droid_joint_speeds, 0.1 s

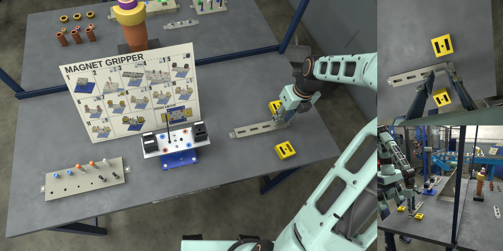R joints 39 46 23 97 -24 42 -18, 512 -196 52, -1 0 -100, 24 -97 0, 37. Torso joints 430. Base. Camera 87 145 824, 46 1 -89, 1 -100 0

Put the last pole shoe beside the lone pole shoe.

[-0.01, 0.01, 0.00, 0.00, -0.02, -0.01, 0.02, 0.73, -0.003, 0.000, 0.000, 0.00]
